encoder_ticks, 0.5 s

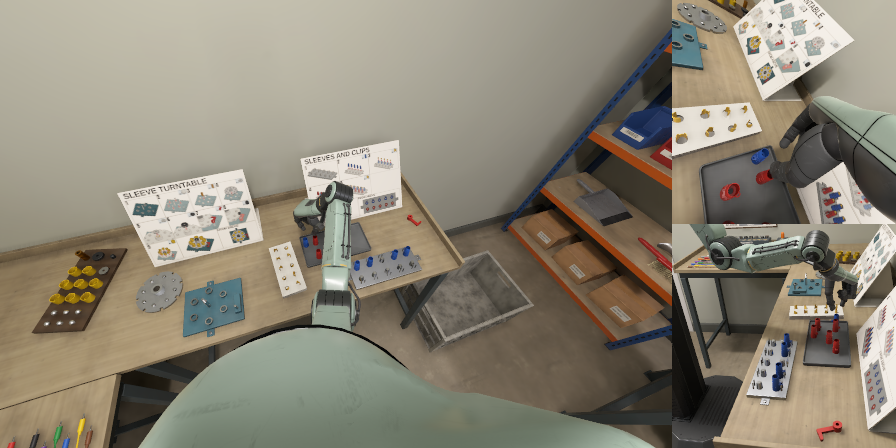R joints 20 29 75 32 -87 -59, 690 -92 104, -2 0 -100, 73 68 -1, 14, tips 20 33 149, 21 80 150, 8 52 90, -13 48 79. Torso joints 761. Base. Head -17 52. Camera 102 -22 884, 59 -18 -79, -29 -96 0
2270,2376,2906,2413,1064,1378,14,20,33,149,21,80,150,8,52,90,-13,48,79,761,0,0,2048,1854,2640

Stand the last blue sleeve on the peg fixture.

2267,2373,2865,2454,1091,1302,14,20,33,149,20,79,150,8,53,90,-13,49,79,761,0,0,2048,1854,2640
